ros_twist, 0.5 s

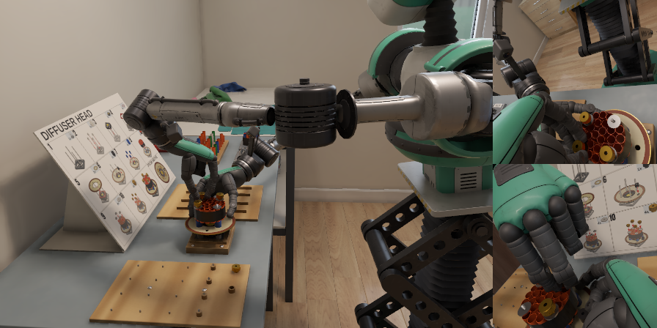R 526 92 879, 2 86 -50, 100 -2 1, 46, tips 17 5 124, 15 90 125, 6 44 74, -10 40 66, -21 39 59. L 546 96 928, 1 0 -100, 80 60 1, 7, tips 15 -36 124, 24 -57 125, 6 -58 125, -10 -43 56, -22 -42 51. Base. Camera 375 927 1296, 8 -94 -34, -100 -8 -2

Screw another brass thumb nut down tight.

right_twist: {linear: {x: 0.000, y: 0.000, z: 0.000}, angular: {x: 0.00, y: 0.00, z: 0.00}}
right_gripper: {position: 0.048}
right_thumb: {thumb_x: 0.001, thumb_y: -0.002, thumb_z: 0.001}
right_index: {index_x: 0.000, index_y: 0.000, index_z: 0.000}
right_middle: {middle_x: 0.000, middle_y: 0.000, middle_z: 0.000}
right_ring: {ring_x: 0.000, ring_y: 0.000, ring_z: 0.000}
right_little: {little_x: 0.000, little_y: 0.000, little_z: 0.000}
left_twist: {linear: {x: -0.001, y: 0.002, z: -0.001}, angular: {x: 0.00, y: -0.01, z: 1.09}}
left_gripper: {position: 0.014}
left_thumb: {thumb_x: 0.003, thumb_y: 0.023, thumb_z: 0.006}
left_index: {index_x: 0.003, index_y: -0.018, index_z: 0.004}
left_middle: {middle_x: -0.001, middle_y: -0.018, middle_z: 0.005}
left_ring: {ring_x: 0.000, ring_y: 0.000, ring_z: 0.000}
left_little: {little_x: 0.000, little_y: 0.000, little_z: 0.000}
cmd_vel: {linear: {x: 0.000, y: 0.000}, angular: {z: 0.000}}
